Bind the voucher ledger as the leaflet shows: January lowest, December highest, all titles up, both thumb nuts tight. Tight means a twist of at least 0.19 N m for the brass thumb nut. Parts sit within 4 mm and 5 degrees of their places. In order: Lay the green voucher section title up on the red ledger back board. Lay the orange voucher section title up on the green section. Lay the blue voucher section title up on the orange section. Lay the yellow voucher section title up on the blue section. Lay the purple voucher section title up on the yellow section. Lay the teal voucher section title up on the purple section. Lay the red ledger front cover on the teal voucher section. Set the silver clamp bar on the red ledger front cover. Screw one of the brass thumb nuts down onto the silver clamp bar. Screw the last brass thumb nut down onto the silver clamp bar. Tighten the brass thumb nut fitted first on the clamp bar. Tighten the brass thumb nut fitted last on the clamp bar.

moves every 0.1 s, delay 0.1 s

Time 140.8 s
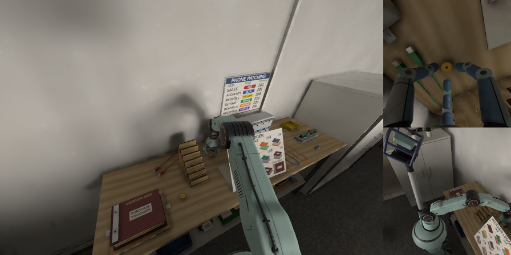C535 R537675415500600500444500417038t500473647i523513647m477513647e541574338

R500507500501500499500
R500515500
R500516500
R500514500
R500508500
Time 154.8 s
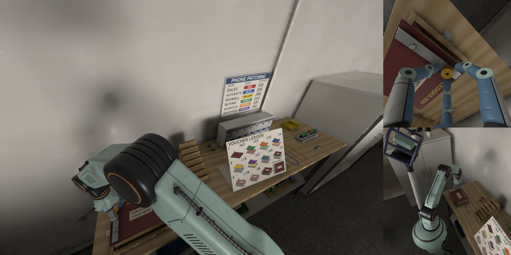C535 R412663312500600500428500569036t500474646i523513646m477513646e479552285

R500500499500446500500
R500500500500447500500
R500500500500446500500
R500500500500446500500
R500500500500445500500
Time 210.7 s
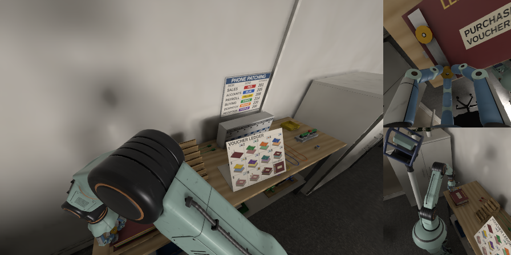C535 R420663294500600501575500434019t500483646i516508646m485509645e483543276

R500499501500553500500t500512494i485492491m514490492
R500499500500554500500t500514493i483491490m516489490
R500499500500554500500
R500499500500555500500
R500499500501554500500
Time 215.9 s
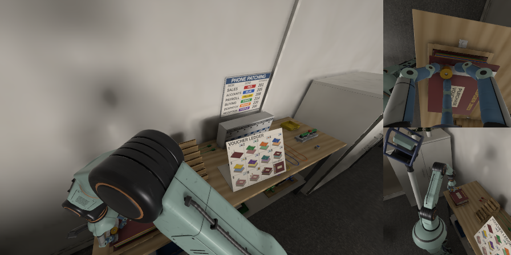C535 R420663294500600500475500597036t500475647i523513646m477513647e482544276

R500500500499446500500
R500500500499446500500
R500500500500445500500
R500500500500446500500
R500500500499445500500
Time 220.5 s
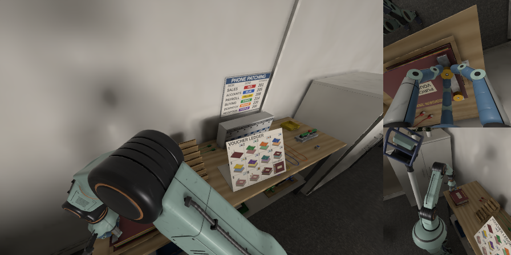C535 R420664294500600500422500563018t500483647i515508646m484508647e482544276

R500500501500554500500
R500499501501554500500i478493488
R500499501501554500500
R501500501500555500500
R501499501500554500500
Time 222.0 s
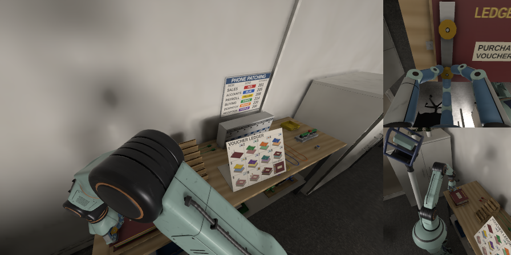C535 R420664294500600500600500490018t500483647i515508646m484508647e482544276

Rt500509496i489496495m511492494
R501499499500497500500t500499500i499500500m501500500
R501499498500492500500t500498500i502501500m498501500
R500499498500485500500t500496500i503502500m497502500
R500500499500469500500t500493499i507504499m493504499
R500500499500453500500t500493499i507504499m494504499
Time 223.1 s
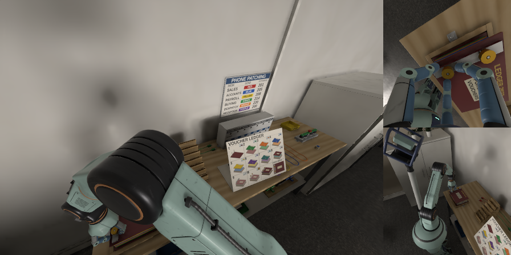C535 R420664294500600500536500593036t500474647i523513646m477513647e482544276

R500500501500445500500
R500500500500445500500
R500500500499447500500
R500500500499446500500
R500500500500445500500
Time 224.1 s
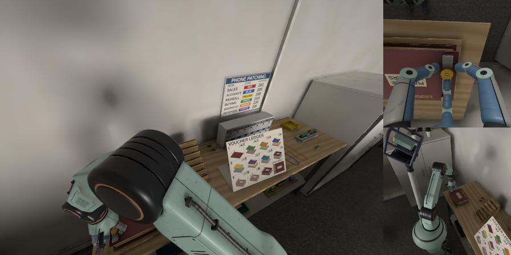C535 R420664294500600500401500487036t500474647i523513646m477513647e482544276

R500500500500445500500
R500500500500447500500
R500500500499447500500
R500500500499446500500
R500500500500446500500
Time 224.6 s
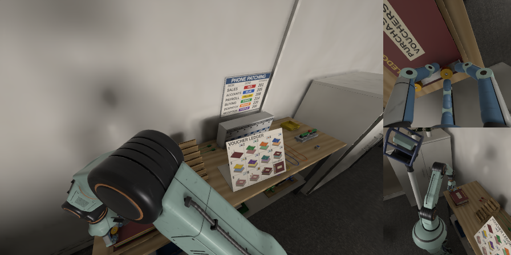C535 R420664294500600500462500408036t500474647i523513646m477513647e482544276

R500500500500446500500
R500500500500446500500
R500500500499446500500
R500500500499445500500
R500500500500445500500
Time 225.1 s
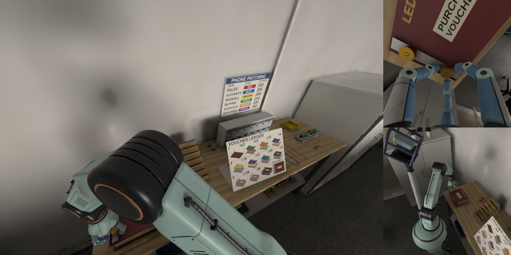C535 R420664294500600500560500420036t500474647i523513646m477513647e482544276

R500500500500449500500
R500500500500468500500
hold
R500500500500499500500
hold
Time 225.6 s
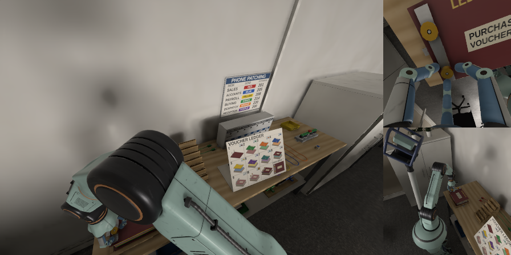C535 R420664294500600501590500457036t500474647i523513646m477513647e482544276

Rt500507500i496497501m506496500
Rt500513500i490494501m511494500
R500500501500501500500i490494500
R500500501500502500500t500505498i493496497m507496497
R500500500500503500500t500510494i487493492m514491491
R500500500500507500500t500516490i480488486m522487485
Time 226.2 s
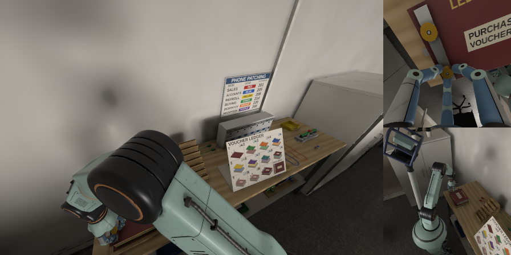C535 R420664294500600501589500455020t500482647i516509647m485509647e482544276

R500499501500514500500t500518490i479488486m522486485
R500499501500528500500i479488486
R500499500500542500500m521485485
R500499500500548500500
R500499500501548500500
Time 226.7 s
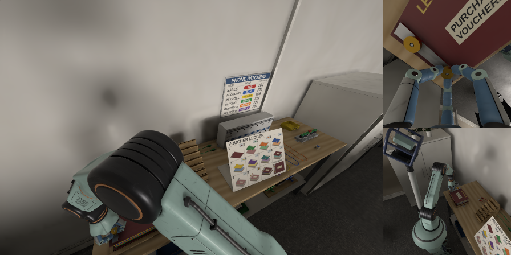C535 R420664294500600500548500412018t500483646i515509646m486509646e482544276

R500499500501548500500
R501499500501548500500
R501499500500548500500
R500499500500549500500
R500499500500550500500
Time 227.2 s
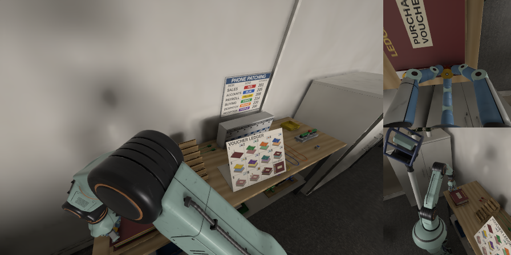C535 R420664294500600500459500409018t500483646i515509646m486509646e482544276

R501499500501549500500i481487487
R501499500501549500500
R500499500500547500500
R501499500500543500500
R501499500500537500500t500518490m520484485
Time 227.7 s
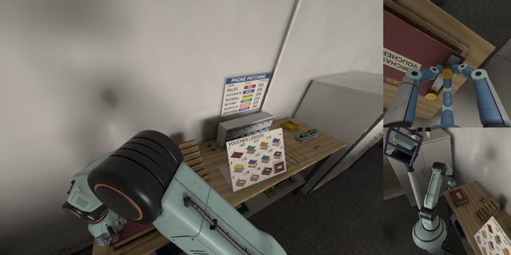C535 R420664294500600501403500475019t500483646i516508646m486509646e482544276

R500499499500533500500
R500499499500534500500
R500499499500533500500
R500499499500533500500
R500498499500533500500
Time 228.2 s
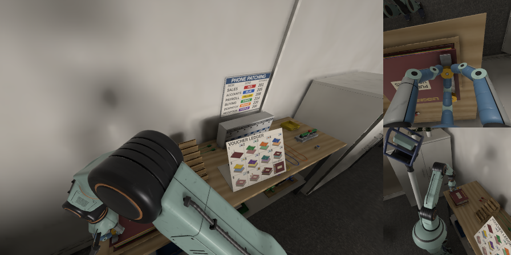C535 R420664294500600500407500537019t500482646i517507646m486509646e482544276

R500498499501534500500i478490487m518484486
R500499498501533500500
R499499498500533501500i476491486m517486487
R499498499500533501500
R499498499500533500500
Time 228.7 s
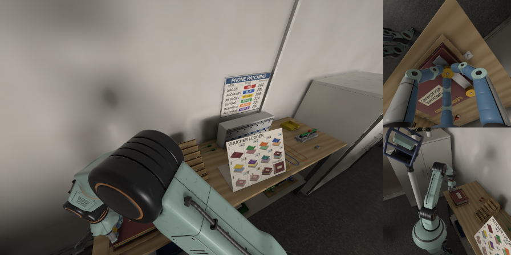C535 R421664294500600500447500585018t500483646i518507646m487507645e482544276

R498499499500534500500
R498499499501533500500i475492486m517486488
R498498499501524500500
R498498500500516500500
R498499500500512500500
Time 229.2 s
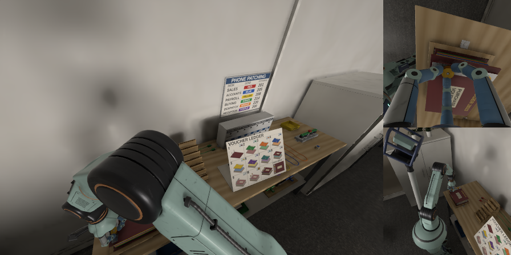C535 R421664294501600500494500600018t500483646i518506646m487507645e482544276

R499499500500511500500
R499498500500511501500i474493486
R499499500500511501500
R499499500500511500500
R499498501500512500500
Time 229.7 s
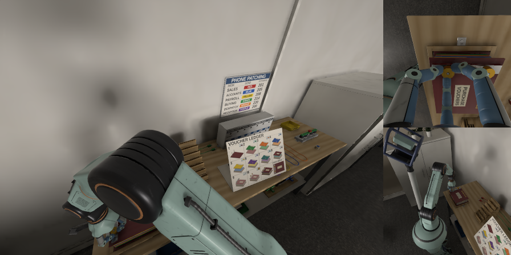C535 R421664294500600500515500599018t500483645i518506646m487507645e482544276

R499499501500512500500t501517491i473494486m517487489
R499499501500511500500
R499498501501511500500
R499499501501512500500
R499499501500512500500t501517491i473495485
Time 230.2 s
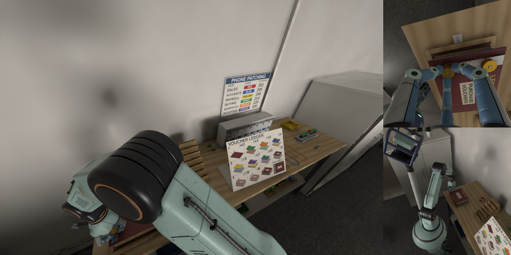C535 R421664294501600501535499594018t500483646i518506646m487507645e482544276

R500499501500512500500
R500499501500512500500
R499499501500512501500
R500499502500511501500t501517491i472496485m516486489
R500499502500513500500
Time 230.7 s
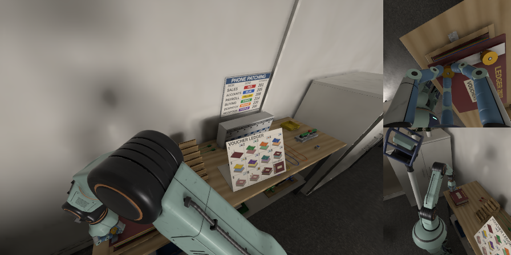C535 R420664294500600500554500584018t500483645i519507646m487507645e482544276

R500499502500521500500
R500499501501528500500
R500499501501524500500t501517491i471496485
R500499502500517500500t501517491i471497485m515486489
R501499502500512500500t501517491
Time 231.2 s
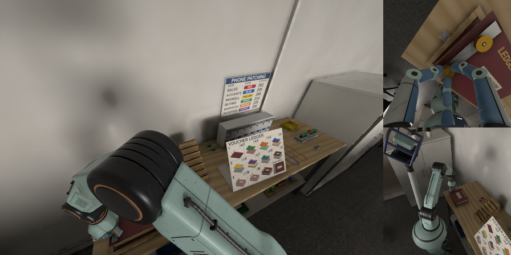C535 R420664294500600500582500558018t500483645i519507646m487507645e482544276

R500500500500500500500t501517491i470497484
Rt501517491
Rt502516491
Rt502516491
Rt502516491
Rt502515492i473494485m516488490
Rt501507497i487496495m508493496
Rt500499500i500500501m500500501
Rt500498500i502501500m498501500
Rt500496500i503503500m496502500
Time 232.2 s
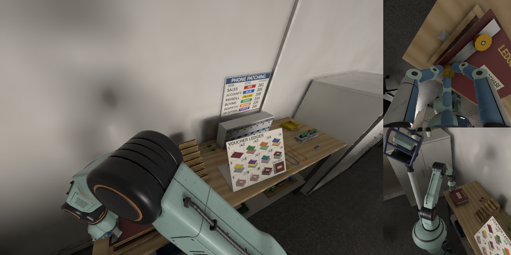C535 R420664293500600500581500558021t500482646i520508647m486508646e482544276

R500495501499495500500t500493500i505505499m492505500
R499485503499487500500t500491500i504505499m492505500
R496484511500483500500t500494501i502503500
R491490522500481500500m497502500
R489497529500480500500m499501501
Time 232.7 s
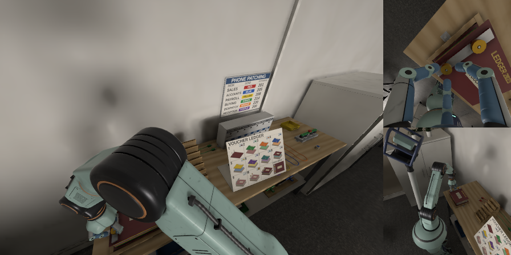C535 R419659297500600500568500573038t500473646i524513646m478513646e483544278

R488499530500481500500i499500500
R489502527500481500500
R490506524500481501500
R493510516500481501500
R497513507500481500500
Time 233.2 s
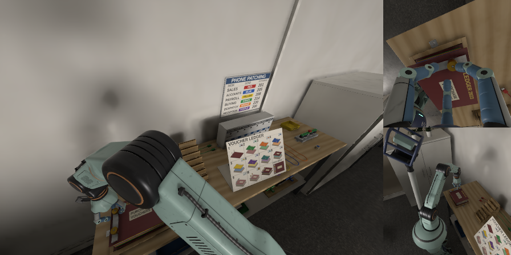C535 R413660312500600500537500593038t500473647i524514646m477514647e479551285

R500511501500473500500
R500505499500459501500
R500501500500451501500
R500500500500449500500
R500500500500448500500
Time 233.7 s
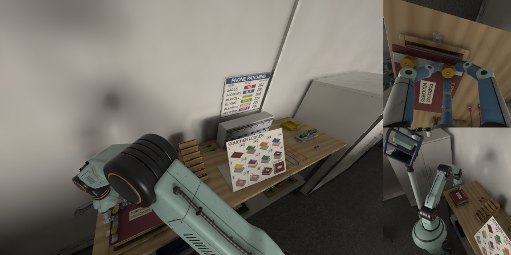C535 R413664313500600500468500595038t500473647i523514646m477514647e478553285

R500500500500449500500
R500500500499448500500
R500500500499448500500
R500500500500448501500
R500500500500449501500
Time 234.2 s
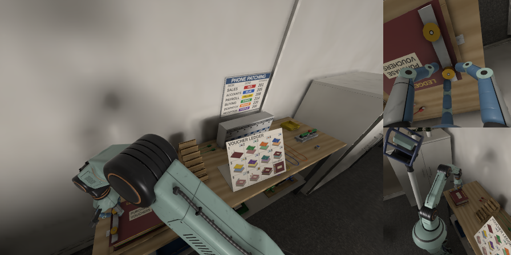C535 R413664313500600500403500526038t500473647i523514646m477514647e479552285

R500500500500462500500
R500500500500483499500
hold
R500500500500500500500
Rt500502500m501499500
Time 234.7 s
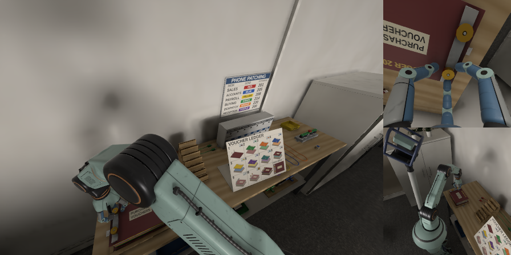C535 R413664313500600500402500482038t500473647i523514646m477514647e478553285

R499499500t500512500i490494500m511493500
R498500499500501500500t500512500
R498500499500502500500t500508500i490494500m507496500
R499500500500502500500t500503498i495497497m507496496
R500501500500505500500t500510493i487493491m516492490
R500501500500510500500t500515491i482490487m521489486
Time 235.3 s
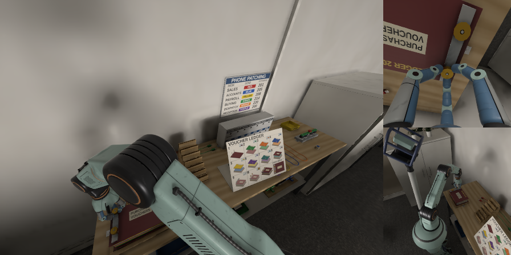C535 R412664312500600500401500485021t500482647i516509647m483509647e478553285

R500500500500516500500t500512494i486493492m516491490
R500499499500521500500t500513494i484493491m517489490
R500499499500524500500t500515492i480492489m518488488
R500499499500525500500t500516491i477492487m520486486
R500499499500526500500
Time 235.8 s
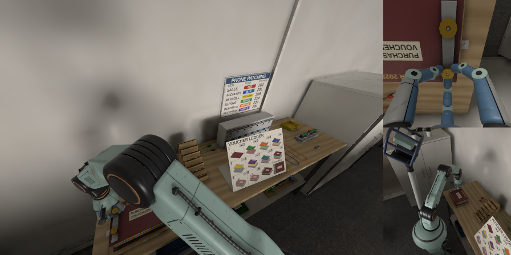C535 R412664312500600500402500521019t500483645i517507645m486510646e478553285

R499498499500526500500m519485487
R499498499500525500500
R499498499500525500500
R499498499500526500500
R499499499500526500500i476493487m518484487
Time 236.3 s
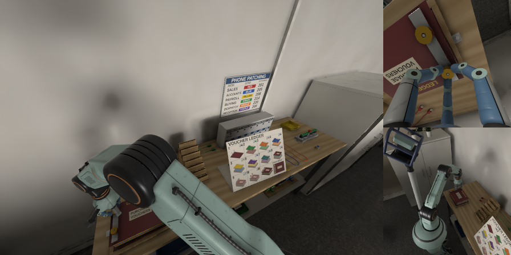C535 R412664312500600500423500563019t500483645i517507645m486510645e478553285

R499498499501522500500
R499498499501515500500
R499499499500510500500i475494487m517485488
R499498500500509501500
R499498500500509501500
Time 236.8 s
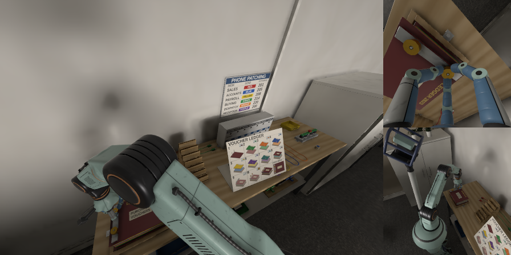C535 R412664312500600500446500584018t500484645i517507645m486509645e478553285

R499499500500509500500
R499499500500509500500i474495486m517485488
R499498500500509500500
R499498500500509500500
R499499500500509500500
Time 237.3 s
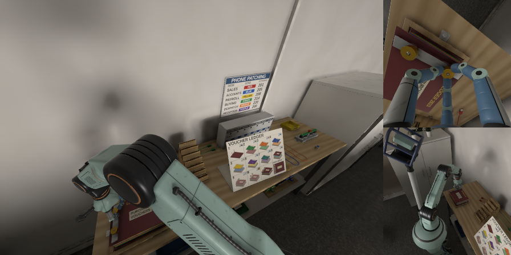C535 R412664312500600500460500592018t500484645i517507646m486508645e478553285

R499499500500509500500
R499498500500509500500
R499498500500509500500
R499499500500510500500t501515492i473496485m517485488
R499499500500510500500
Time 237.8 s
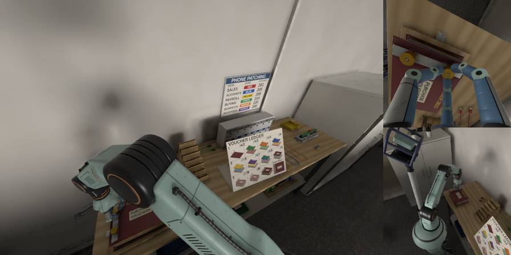C535 R412664312500600500475500597018t500484645i517507646m486508645e478553285

R499498500500509500500
R499498500500509500500
R499499501500509500500
R499499501500514500500
R500500500500499500500
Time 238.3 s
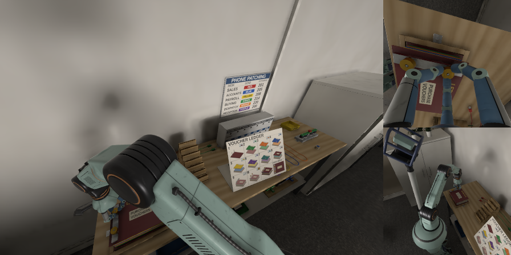C535 R412664312500600500491500600018t500484645i517507645m486508645e478553285

Rt501516492i473497485m516484488
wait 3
Rt501513494i477494488m515489491
Rt500505498i490498496m507495497
Rt500499500i501500500m500501500
R500498500t500497500i502501500m498501500
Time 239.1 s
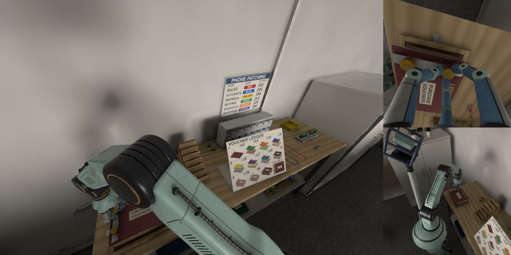C535 R412664312500600500487500599019t500484645i517509646m484507646e478553285

R500491499t500496500i503503500m496502500
R501484496t500493500i505505500m493504500
R506487486t500493501m494505501
R511494476i503502501
R512497471t500497501
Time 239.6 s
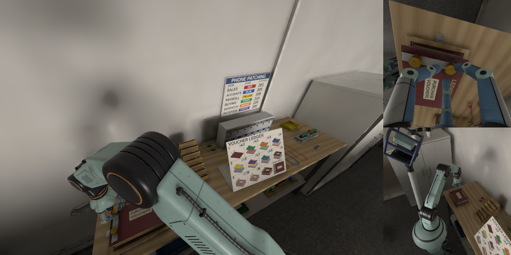C535 R414659308500600500488500599035t500475646i523513646m478512646e481547281

R512499470
R511503475500500500500m500501500
R509507480
R505511489
R501513496
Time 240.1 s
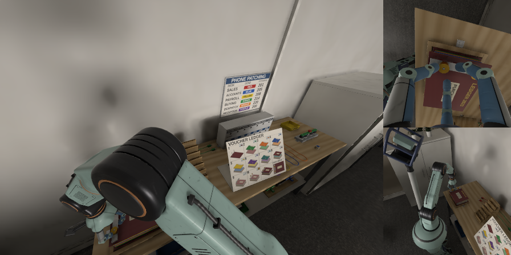C535 R420661294500600500488500599038t500473647i524513647m477513647e483543276

R500509500
hold
hold
hold
hold
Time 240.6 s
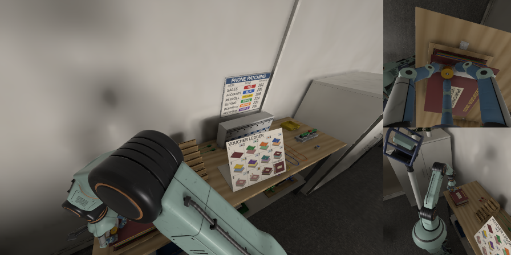C535 R420664294500600500488500599038t500473647i524513647m477513647e482544276

hold
hold
R499500499
hold
R500500500
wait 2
R500500500500501500500t500512500i489494500m511494500
R501500501
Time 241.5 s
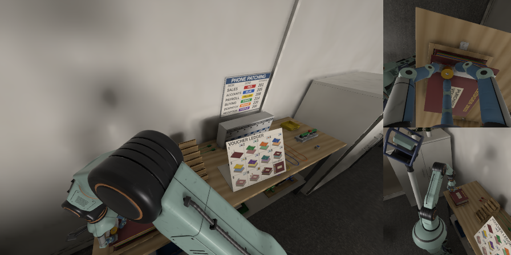C535 R420664294500600500489500599034t500476647i522512647m478512647e482544276

R501500501500502500500t500509500i492495500m508495500
R500500500500503500500t500505497i493496496m507496496
R500501500500507500500t500512493i484491490m515491490
R500501500500512500500t500519489i476487484m523486484
R500499500500517500500
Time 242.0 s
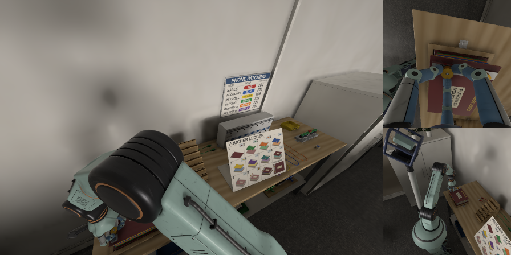C535 R420664294500600500500500600019t500483646i516508646m485509646e482544276

R499499500501522500500
R499499500501524500500i475489485
R499499501500524500500i474491485m518485487
R498499501500525500500m517483487
R499499501500524500500i472494484m516482487
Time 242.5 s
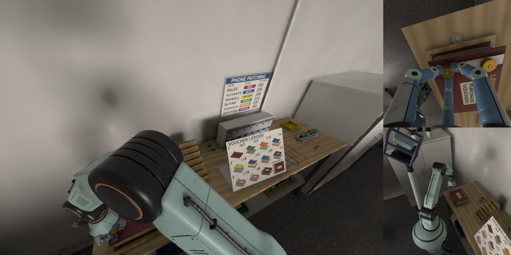C535 R420664294500600500543500591018t500483646i517503646m488512646e482544276

R500499500500518500500i474497486m517480486
R501499500500512500500i474499487m516478486
R501499500501509500500
R501499500501508500500i473501487m514475486
R501499500500508500500
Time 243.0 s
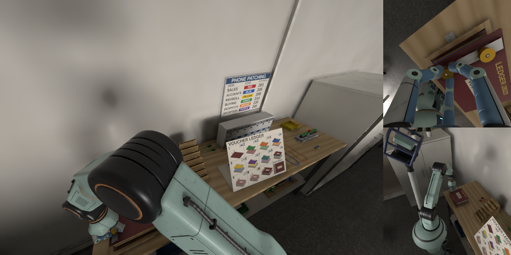C535 R420664294500600500562500578018t500484646i517502645m489513646e482544276

R501499500500508500500i472503486m513474485
R501499500500508500500t501518491m513473485
R501499500500509500500t501518491i472504487m513472485
R501499500500509500500
R501499500500509500500t501518490i472505486m514472484
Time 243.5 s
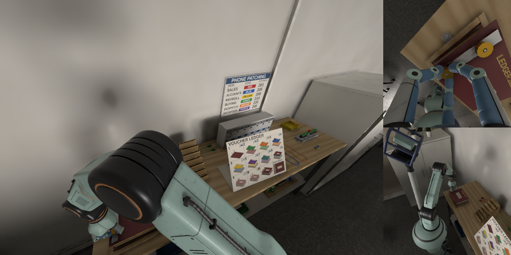C535 R420664294500600500574500568018t500484646i516503645m487512646e482544276

R501499500500509500500
R501499500500508500500t501518491i472505487m515473484
R502499499500508500500
R502499499500509500500
R502499499500509500500
